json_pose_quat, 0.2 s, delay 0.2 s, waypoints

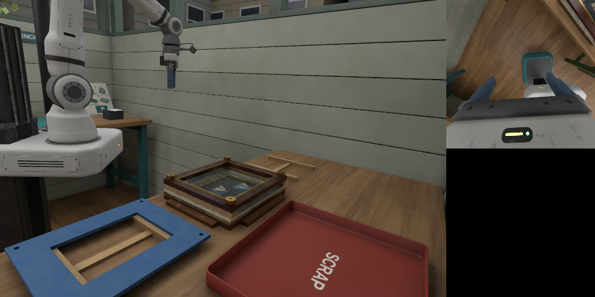R 363 223 320, 0 0 -100, 0 -100 0, 110. Base. Camera 466 -892 351, 11 96 -26, 99 -10 5
{"arm": {"position": [0.363, 0.223, 0.320], "rotation": [0.001, 1.000, 0.000, 0.001], "gripper": 0.110}, "base": [0.000, 0.000, 0.000]}

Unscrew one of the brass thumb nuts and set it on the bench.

{"arm": {"position": [0.368, 0.179, 0.296], "rotation": [0.002, 0.982, -0.188, 0.000], "gripper": 0.070}, "base": [0.000, 0.000, 0.001]}
